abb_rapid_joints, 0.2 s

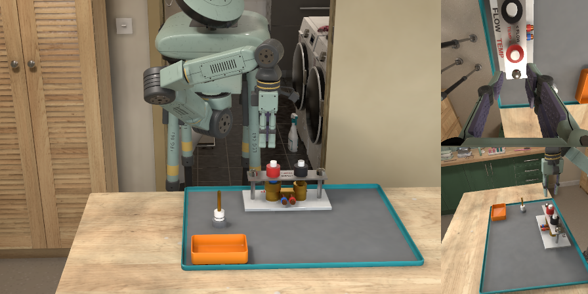R joints 34 122 -65 95 -54 108 -15, 606 179 206, 0 0 -100, 100 0 0, 36. Torso joints 580. Base. Camera 2300 127 879, -92 -4 -38, -5 100 0
MoveAbsJ [33.6,122.1,-65.1,95.4,-53.9,107.9,-15.1], vmax, fine, tool0;
g_MoveTo 35.7;
Set_torso [579.8];
Set_base [0.0,0.0,0.0];

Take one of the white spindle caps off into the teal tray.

MoveAbsJ [33.8,122.0,-64.9,95.5,-53.9,107.9,-15.2], vmax, fine, tool0;
Set_base [-3.6,30.8,2.1];
